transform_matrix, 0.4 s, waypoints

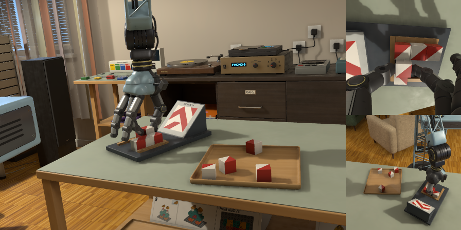R 714 -68 67, -3 2 -100, -87 50 4, 28, tips 0 -27 176, 30 100 174, 0 24 178, -30 99 174. Camera -309 -526 380, 91 33 -25, 32 -94 -9
matrix: -0.500 -0.865 -0.031 0.714 -0.866 0.500 0.018 -0.068 0.000 0.035 -0.999 0.067; gripper: 0.028; thumb: 0.000 -0.027 0.176; index: 0.030 0.100 0.174; middle: 0.000 0.024 0.178; ring: -0.030 0.099 0.174

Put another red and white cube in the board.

matrix: -0.500 -0.865 -0.030 0.717 -0.866 0.500 0.017 -0.069 0.000 0.034 -0.999 0.053; gripper: 0.013; thumb: 0.000 -0.022 0.175; middle: 0.000 0.018 0.176; ring: -0.030 0.100 0.173
